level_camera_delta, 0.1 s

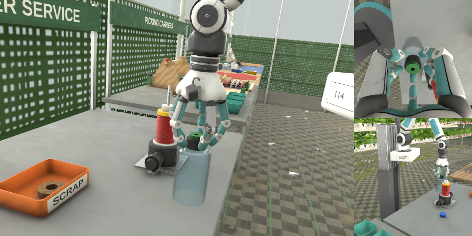R 60 206 591, 0 100 0, -35 0 94, 54, tips 0 -35 146, 33 -11 147, 21 29 146, -20 28 146, -33 -11 147. Base. Camera 353, 2 27 96, 100 -9 0

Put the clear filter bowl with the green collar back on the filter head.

R500502500500499500487t500508500i491503499m495493500r504494500l508503499 B500500500
